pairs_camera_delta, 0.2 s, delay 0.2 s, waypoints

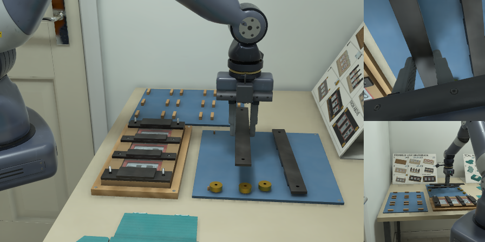R 128 18 975, 1 92 40, 99 3 -11, 29. Base. Camera 480, -2 -92 -40

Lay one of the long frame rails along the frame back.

position x=-98 y=-3 z=+10 rotation rx=+0.2 ry=+0.0 rz=+0.6 grip=-6 | base forward=+1 left=+0 turn_left=+0.0
